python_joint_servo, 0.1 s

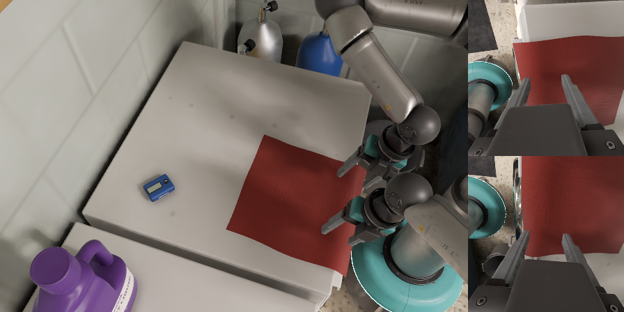R joints 100 41 -120 141 68 -82 59, 273 -144 895, 17 -19 -97, 68 -69 25, 53. L joints 85 22 -98 108 71 -70 135, 381 -46 898, 18 -20 -96, 68 -68 27, 50. Torso joints 249. Camera 710 142 1684, -23 -49 -84, -90 44 -1
right.servo_j([1.744, 0.712, -2.103, 2.468, 1.183, -1.433, 1.025])
right.gripper.move(0.053)
left.servo_j([1.478, 0.386, -1.719, 1.894, 1.243, -1.222, 2.351])
left.gripper.move(0.050)
torso.move(0.249)

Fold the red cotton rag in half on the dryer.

right.servo_j([1.700, 0.498, -2.109, 2.505, 1.130, -1.612, 1.280])
right.gripper.move(0.080)
left.servo_j([1.434, 0.529, -1.731, 2.098, 1.017, -1.130, 2.471])
left.gripper.move(0.080)
